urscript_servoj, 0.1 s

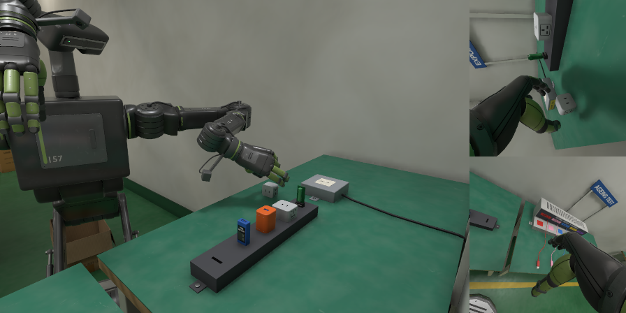R joints 128 21 -82 99 -88 98 -102, 421 -20 285, 0 0 -100, 100 0 0, 96, tips 15 -12 123, 21 106 124, 4 106 125, -13 107 122, -28 104 102. L joints 70 91 -75 136 30 -109 42, 315 516 60, -30 72 -62, -92 -39 -1, 67, tips 15 -5 124, 24 -88 125, 6 -88 126, -10 -40 66, -21 -39 59. Torso joints 254. Base. Camera 966 71 358, -86 43 -28, 44 90 1
servoj([2.2285, 0.3725, -1.4312, 1.7331, -1.5361, 1.7114, -1.7780]) # right
rq_move(0) # right
set_thumb([0.015, -0.012, 0.123]) # right
set_index([0.021, 0.106, 0.124]) # right
set_middle([0.004, 0.106, 0.125]) # right
set_ring([-0.013, 0.107, 0.122]) # right
set_little([-0.028, 0.104, 0.102]) # right
servoj([1.2190, 1.5873, -1.3014, 2.3808, 0.5195, -1.9072, 0.7303]) # left
rq_move(77) # left
set_thumb([0.015, -0.005, 0.124]) # left
set_index([0.024, -0.088, 0.125]) # left
set_middle([0.006, -0.088, 0.126]) # left
set_ring([-0.010, -0.040, 0.066]) # left
set_little([-0.021, -0.039, 0.059]) # left
set_torso([0.254])
set_base([0.000, 0.000, 0.0000])

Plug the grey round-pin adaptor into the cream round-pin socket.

servoj([1.2065, 1.5866, -1.3114, 2.3840, 0.5085, -1.9029, 0.7471]) # left
rq_move(95) # left
set_thumb([0.015, -0.010, 0.124]) # left
set_index([0.024, -0.083, 0.125]) # left
set_middle([0.006, -0.083, 0.126]) # left
set_little([-0.022, -0.039, 0.059]) # left
set_base([0.000, 0.000, 0.0002])
